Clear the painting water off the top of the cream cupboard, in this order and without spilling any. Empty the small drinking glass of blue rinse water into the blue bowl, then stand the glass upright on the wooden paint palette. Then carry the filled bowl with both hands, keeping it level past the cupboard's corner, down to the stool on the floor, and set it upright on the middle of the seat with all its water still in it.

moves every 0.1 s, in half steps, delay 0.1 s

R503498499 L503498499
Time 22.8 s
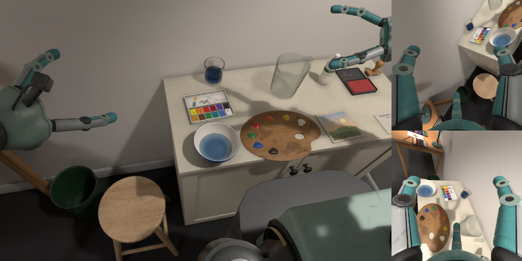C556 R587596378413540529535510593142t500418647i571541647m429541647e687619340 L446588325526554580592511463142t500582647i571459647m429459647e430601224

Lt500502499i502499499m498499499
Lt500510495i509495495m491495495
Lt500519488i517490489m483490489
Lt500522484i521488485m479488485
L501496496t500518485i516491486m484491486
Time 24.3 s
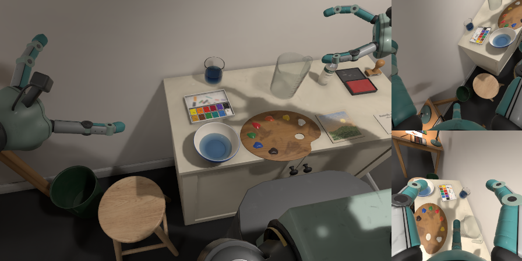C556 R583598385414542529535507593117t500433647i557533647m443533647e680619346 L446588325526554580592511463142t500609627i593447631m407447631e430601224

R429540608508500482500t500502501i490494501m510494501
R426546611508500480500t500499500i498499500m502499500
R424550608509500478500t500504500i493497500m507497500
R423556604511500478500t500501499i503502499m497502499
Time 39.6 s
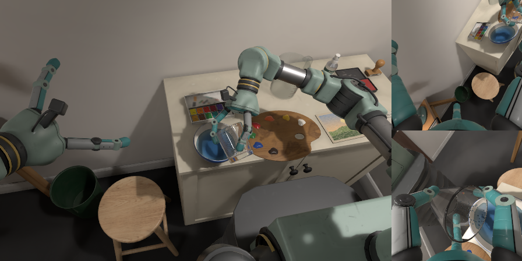C556 R530651341472559424471570565076t500454646i538523646m458524647e614631366 L446600325526554580592511463142t500609627i593447631m407447631e430613224

R549516517543510522500
R557516526543512522500
R563516532544516520500
R568516536542518519500
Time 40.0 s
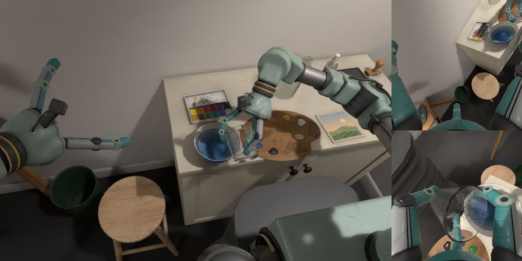C556 R537654345460571442468548581076t500454646i538523646m458524647e629633366 L446600325526554580592511463142t500609627i593447631m407447631e430613224

R571516541543520518500
R574516544543520516500
R577516549544520514500
R580516552544522512500
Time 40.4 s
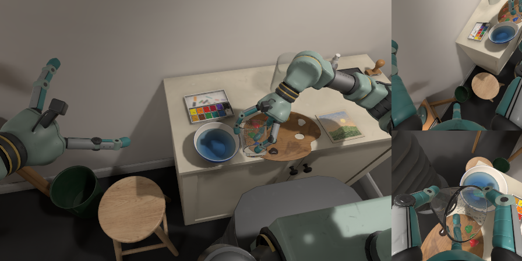C556 R547658352448578465474524593076t500454646i538523646m458524647e646634363 L446600325526554580592511463142t500609627i593447631m407447631e430613224

R583516555544522512500
R585514558545524510500
R588514561544524507500
R588514565544526506500
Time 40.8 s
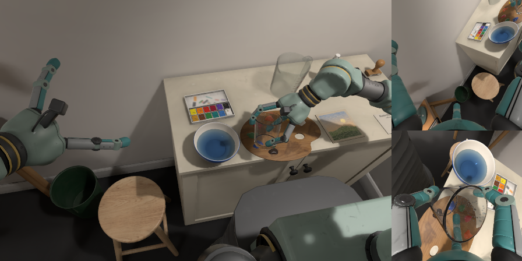C556 R560661362440580492485499599076t500454647i538523646m458523647e664634356 L446600325526554580592511463142t500609627i593447631m407447631e430613224

R590512568542526505500
R588514565541526502500
R581516561537524501500
R560532544527516500500e548524454
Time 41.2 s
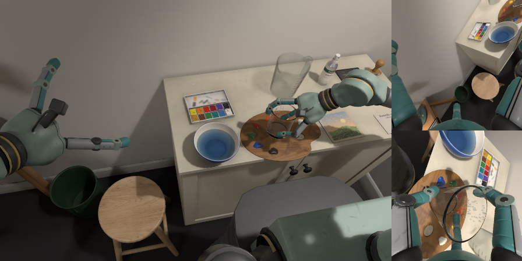C556 R574664374439577519500475597076t500454647i538523646m458523647e678635347 L446600325526554580592511463142t500609627i593447631m407447631e430613224

R535546523
R514554509
R504548501
R503532499
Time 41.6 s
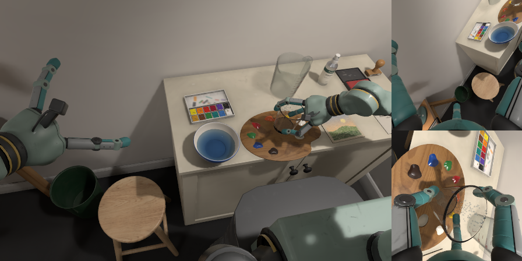C556 R579671379440575529505467594076t500454647i538523646m458523647e681640342 L446600325526554580592511463142t500609627i593447631m407447631e430613224

hold
hold
hold
hold
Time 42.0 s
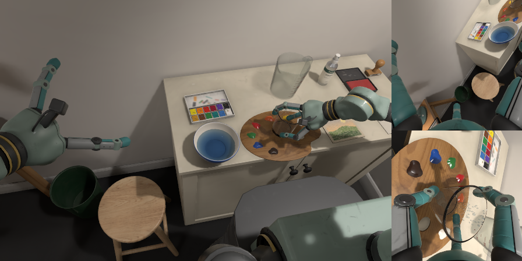C556 R579674379440575530505467594076t500454647i538523646m458523647e681641341 L446600325526554580592511463142t500609627i593447631m407447631e430613224

hold
hold
R500496500
hold
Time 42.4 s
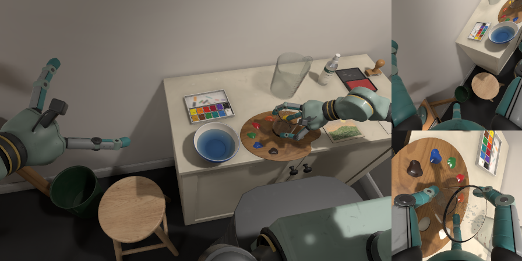C556 R579674379440575529505467594076t500454647i538523646m458523647e681641341 L446600325526554580592511463142t500609627i593447631m407447631e430613224

hold
hold
hold
R501500498
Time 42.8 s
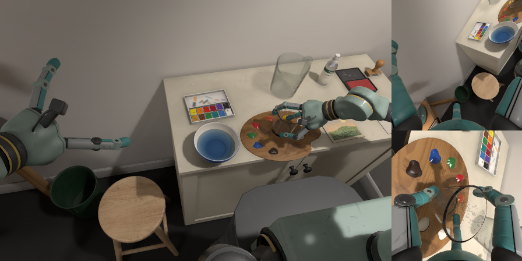C556 R579674379440575529505467594076t500454647i538523646m458523647e681641342 L446600325526554580592511463142t500609627i593447631m407447631e430613224

R501504498
R501508498
R503510497
R503512497
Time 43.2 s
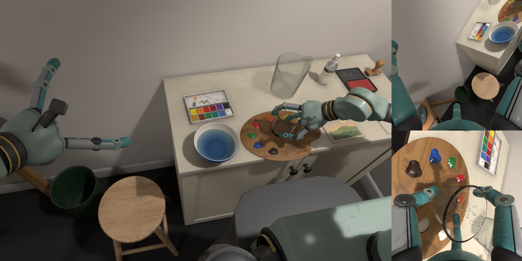C556 R579675379440575529505467594076t500454647i538523646m458523647e681642341 L446600325526554580592511463142t500609627i593447631m407447631e431613224

R503512497
R503512499
R503512499t499513498i488493499m522489495
R503496499
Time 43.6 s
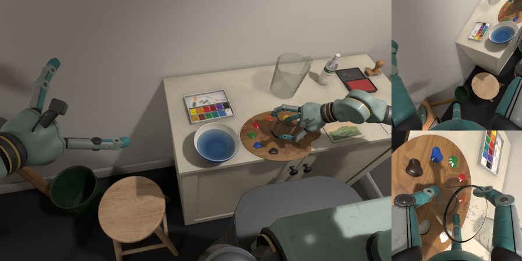C556 R579677379440575530505466594077t500454647i538523646m458523647e681643341 L446600325526554580592511463142t500609627i593447631m407447631e431613224

R503494499
Rt499513498i485494498m522487495
hold
hold
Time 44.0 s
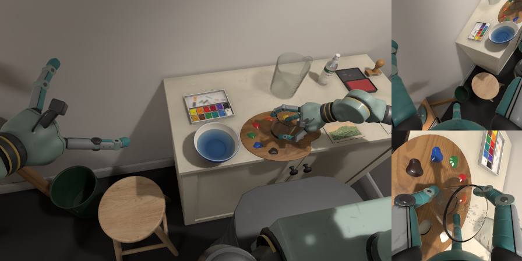C556 R579677379441575529505467594076t500453647i539522647m459523647e681642341 L446601325526554580592511463142t500609627i593447631m407447631e430613224

Rt499513497i487494498m521488495
Rt499508499i492496500m513493498
R503498499t500501500i499499500m502499500
Rt500499500i501501500m499501500
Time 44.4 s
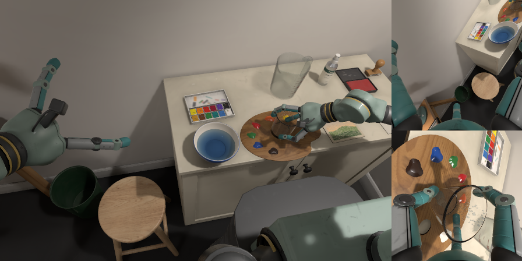C556 R579677379440575530505467594077t500453647i538522647m458523647e681642341 L446600325526554580592511463142t500609627i593447631m407447631e430613224

Rt500498500i502501500m499501500
Rt500497500i502502500m498502500
Rt500494500i507504500m495503500
Rt500487500i515509500m488507500
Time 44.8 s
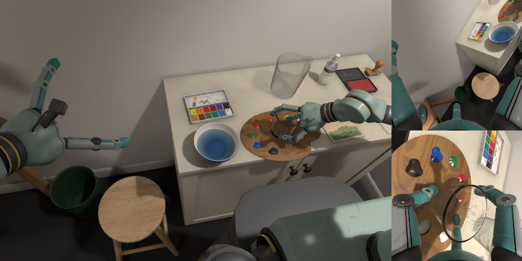C556 R579677379440575530505467594084t500450647i542524647m456525647e681642341 L446600325526554580592511463142t500609627i593447631m407447631e430613224

Rt500483500i522513499m486509500
Rt500488500i513508500m490506500
Ri504503500
Ri499499500
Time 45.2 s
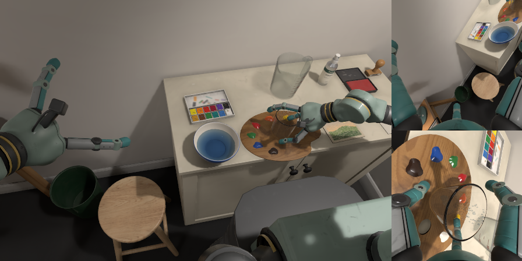C556 R579677379440575530505467594120t500433647i561535647m442533647e681642341 L446600325526554580592511463142t500609627i593447631m407447631e430613224

hold
Ri499499500
hold
hold
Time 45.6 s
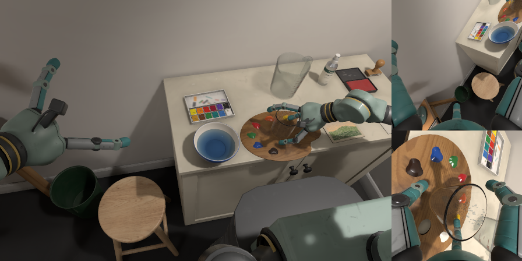C556 R579677379440575529505467594119t500432647i559534647m442534647e681642341 L446600325526554580592511463142t500609627i593447631m407447631e430613224

hold
R503482497
R508464496
R513434492
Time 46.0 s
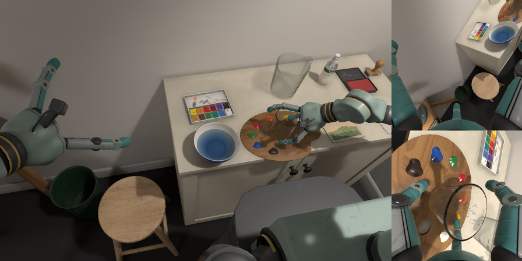C556 R579676379440575529505467594119t500432647i559534647m442534647e681642341 L446600325526554580592511463142t500609627i593447631m407447631e430613224

R518410489499500502500
R524394482497498510500
R526392479495494517500 L503498499t500496503i496502503m504502503
R527414475491488529500 L507502511497498497500t500488510i495503503m505503503
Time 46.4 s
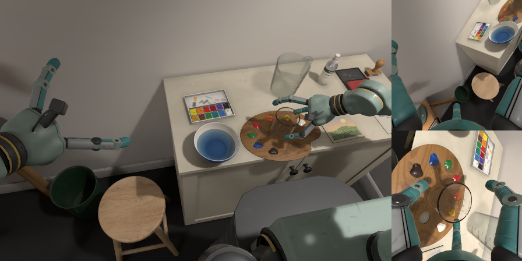C556 R582663377439574529505468594119t500432647i559534647m442534647e685634341 L446600325526554580592511463142t500609627i593447631m407447631e430613224

R527438475491486537500t500504500i497498500m502499500 L513510525492496493500i495503503m505503503
R531458476493486544500t500512500i490494500m509495500 L524522550483494488500t500493505i495503503m505503503
R536462480498488547500i490494500 L533534569476490484500t500498501i498501501m502501501
R541454482503490549500t500508500i490494500m509495500 L545544585469486480500t500495502i494503504m506503504
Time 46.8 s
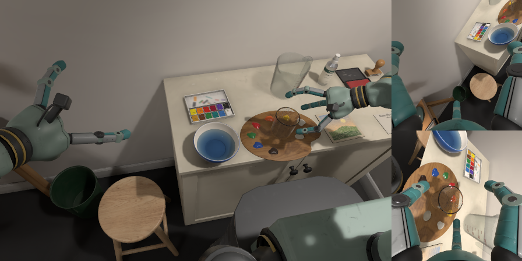C556 R586652373424561521504473596106t500440647i553530647m447531647e694634331 L448603330527557578593505465142t500598637i586450635m414450635e428611230

R545444483510494549500t500504500i490494500m509495500 L551552591463482478500t500499501i498501502m502501502
R548430481516496549500t500503500i490494500m509495500 L557556593461480477500t500498501i496502503m504502503
R543418476520500548500t500505500i490494500m510495500 L560558588460478479500t500493504i490506506m510506506
R530402470524502545500t500507500i490494500m510494500 L565558581461474484500t500501500i501500500m499500500
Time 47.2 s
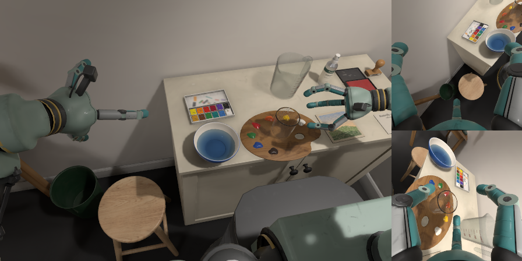C556 R593641370408534521509468594082t500447647i540523647m458524647e703631316 L457613346528570566596485476142t500593639i580453639m420453639e425609249

R509394465524504543500t500508500i489494500m510494500 L569560574461474486500
R468398463520502536500t500511500i495498500m510494500 L573560567460472487500t500505497
R428416463513498527500t500512500i495497500m505497500 L575560561461470490500e517490627
R394446469503494516500t500512500i497498500m505497500 L578560554463470492500e523488620
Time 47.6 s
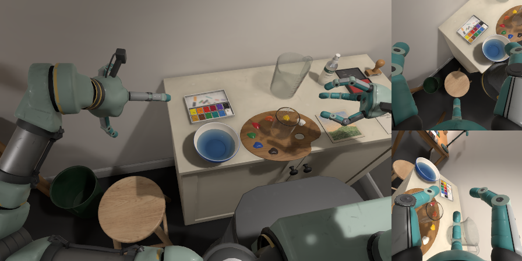C556 R590625365404513525518460590058t500460647i531518647m469518647e705629313 L468623357525581553596474495142t500597637i584452638m416452638e426608270

R377478476494490506500t500503499i492495498m507496498 L578558545464470495500
R372514481485488495500t500504500i498499500m502499500 L581558536465470497500
R374540488477486487500t500502500 L585558529465468499500
R382566490474484477500 L592558522465466499500
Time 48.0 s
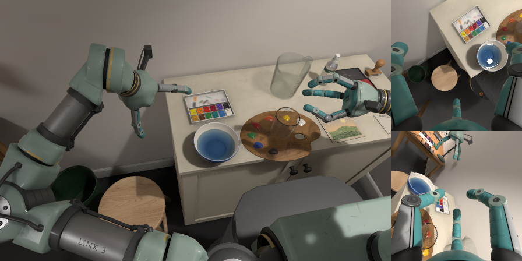C556 R573624362403512519514465592047t500466647i526515646m473515646e693636331 L479632363520589541595472514142t500597637i584452637m416452637e431606288

R392582491471482472500 L596558515464464501500
R407596488472480468500m499500500 L601560506465464504500
R421602484475478465500 L605558499465464506500
R440606479478474464500 L608558490467464506500
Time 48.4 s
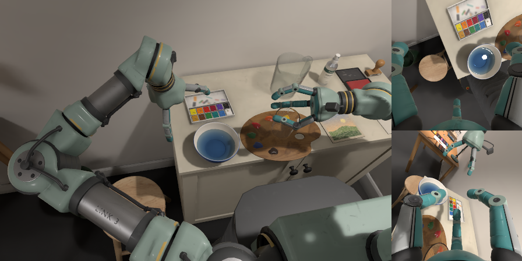C556 R556638361404528506500478598048t500467647i527516647m472516647e677642345 L494642366512596526590479538142t500597637i584452637m416452637e439606306

R455606476480472462500 L611558480468462509500
R472600475484470466500 L607554473470464509500
R485590474489470467500 L603550467472466510500
R494574479491474474500 L585538468477472507500
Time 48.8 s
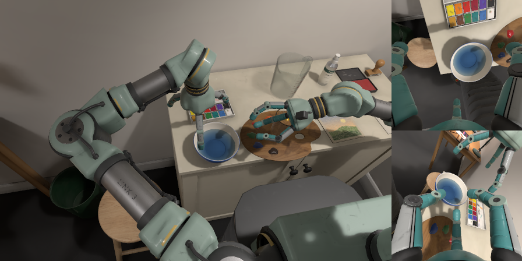C556 R549655357412546488482491598049t500467647i527516647m472516647e667643351 L510652363504599510581491558142t500597637i584452637m416452637e452607321

R499554483496480480500 L565530472484478505500
R502532488497488489500 L541516482491488503500
hold
hold
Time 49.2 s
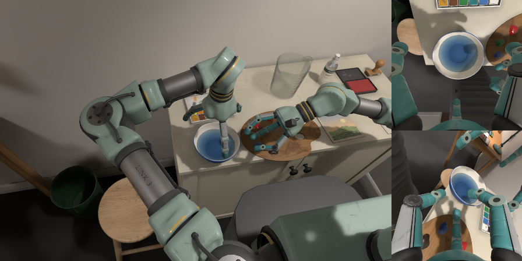C556 R549665354419554477471496595049t500467647i527516647m472516647e664643353 L521657359500600501574499567142t500597637i584452637m416452637e459609328

hold
hold
hold
hold
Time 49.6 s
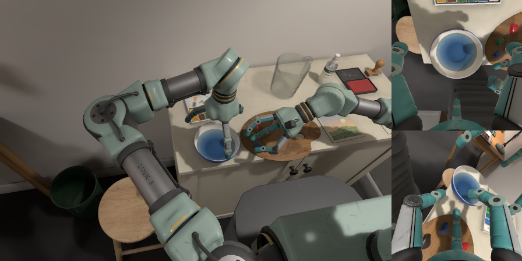C556 R549665354420555477470496595049t500467647i527516647m472516647e664643353 L521657358500600500574500568142t500597637i584452637m416452637e459609328

R499498497
L499496496
hold
R498498499
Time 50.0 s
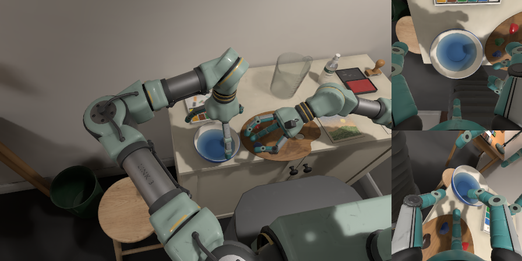C556 R549665354420555477470496595049t500467647i527516647m472516647e664643353 L521657358500600500574500567142t500597637i584452637m416452637e459609328

hold
L501496498
hold
R499498497 L501498498
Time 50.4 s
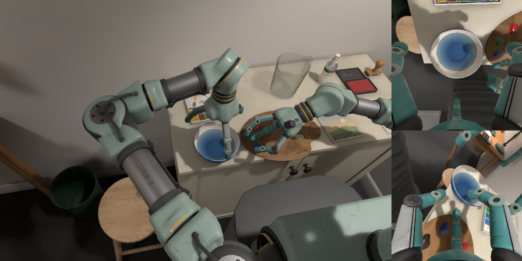C556 R549665354420555477470496595049t500467647i527516647m472516647e664643353 L521657358500600500574500567142t500597637i584452637m416452637e459609328

R494504494 L501508496
R486514491 L501522496
R473528487 L501544496
R461538484 L501562496
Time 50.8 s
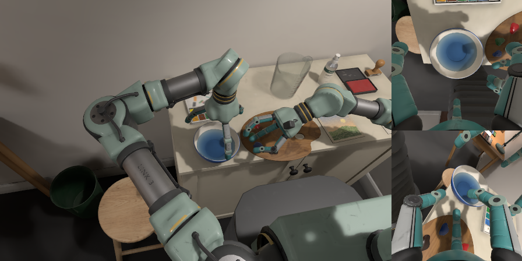C556 R548666353420555477470496595049t500467647i527516647m472516647e662644353 L521659358500600500574500567142t500597637i584452637m416452637e459611328

R459542483 L501566496
R461538484 L501560496
R469530486 L501548498
R472524489 L501540496
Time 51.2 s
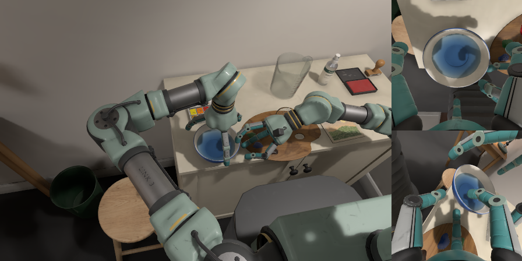C556 R541673351420555477470496595049t500467647i527516647m472516647e657649354 L521669358500600500574500567142t500597637i584452637m416452637e459617327

R482516492 L501528496
hold
R497502497 L501504498
Rt500503500i497499500m503499500 Lt500498502i497501502m503501502
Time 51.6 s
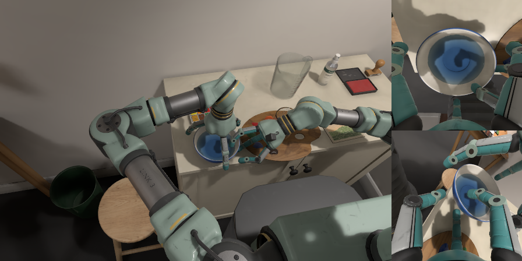C556 R538676350420555477470496595049t500467647i527516647m472516647e655650354 L521674358500600500574500567142t500597637i584452637m416452637e458620327

Rt500505500i495497500m505497500 Lt500489507i490505507m510505507
Rt500505500m505497500 Lt500488508i489506508m511506508
Rt500505500i495497500m505497500 Lt500489507i490506507m510506507
Rt500505500i495497500m505497500 Lt500492504i490506504m510506504
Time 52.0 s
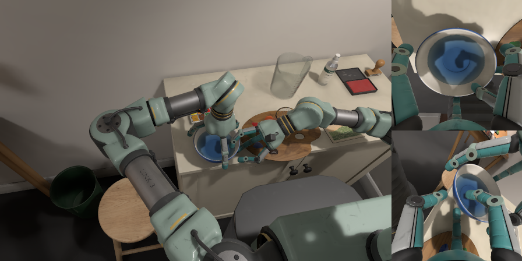C556 R538676350420555477470496595038t500472647i523513647m476513647e655651354 L521674358500600500574500567142t500586644i575457644m425457644e458620327

Rt500505500i495497500m505497500 Lt500493502i490506502m510506502
Rt500505500i495497500m506497500 Lt500493500i501499499m510506500
Rt500505500i495497500m506497499 Lt500502499i494503503m505503503
Rt500505500i495497500m507497499 L501496498t500492503i477513507m519511506
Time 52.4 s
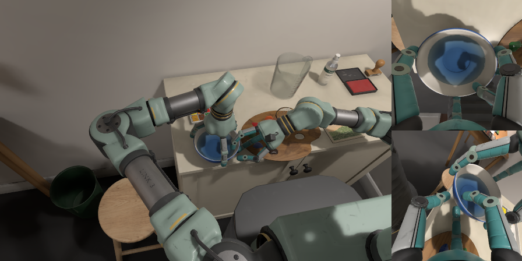C556 R538676351420555477470496595026t500479647i517510647m481510648e655651354 L521674358500600500574500567142t500580646i572459645m433461645e458620327

Rt500505500i495497500m503500499 Lt500480505i461522506m533520506
Rt500505500i495497500m503500499 Lt500474505i457524504m541523504
Rt500505500i495497500 Lt500474505
Rt500505500i495497500
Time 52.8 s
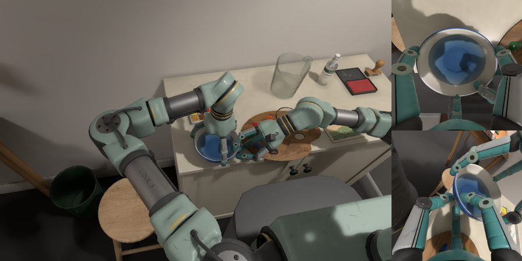C556 R538676350420555477470496595017t500486647i511507647m480509648e655651354 L521674358500600500574500567141t500580646i569461646m433462647e458620327

Rt500505500i499499499
Rt500505500
Rt500505500
Rt500506500
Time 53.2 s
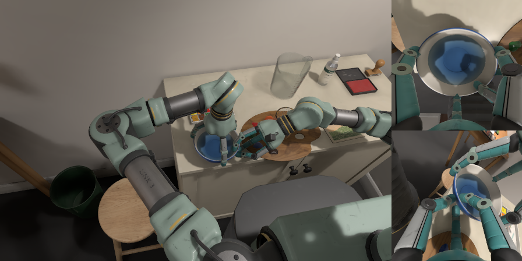C556 R538676350420555477470496595013t500491647i511506647m480509648e655651354 L521674358500600500574499567141t500580646i569461646m433462647e458620327

Rt500504497i492495496m510496496
Rt500509494i485491492m517492492
Rt500511492i482489489m520490489
Rt500512492i482489488m521491489
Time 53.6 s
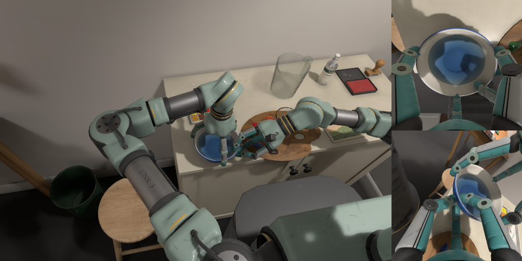C556 R538676350420555477470497595010t500492646i510506647m481508647e655651354 L521674358501600500574499567141t500580646i569461646m433462647e458620327

Rt500513492
Rt500512493
hold
Lt500474505i460524504
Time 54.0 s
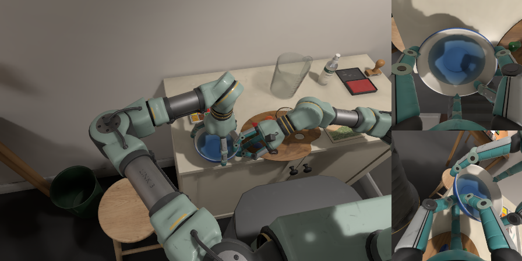C556 R538676350420555477470497595009t500493645i509506647m482508647e655651354 L521674358500600500574499567141t500580646i569461646m433462647e458620327

hold
hold
R501492498 L501494498
R501488498i483488488m521493489 L501490498
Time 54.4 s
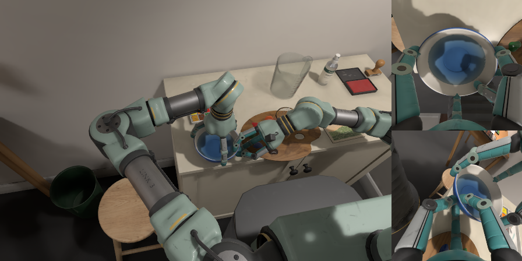C556 R538676350420555477470497595009t500493645i509506647m482507647e655650354 L521674358500600500574500567141t500580646i569462646m433462647e458620327

R501478498 L501480498
R501468498 L501470498
R501462496 L501464496
R501460496 L501462496
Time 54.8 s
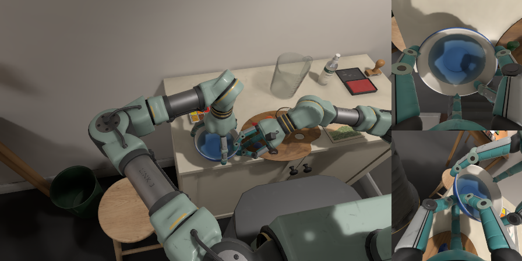C556 R538674350420555477470497595009t500493645i509506647m482507647e655649355 L521671358501600500574499567141t500581646i569462646m433462647e458618327

R501466498 L501468496t500473505i459522504m538522503
R501474498 L501476498499498502500
Rt500511494i483487488m522494489
R501488498
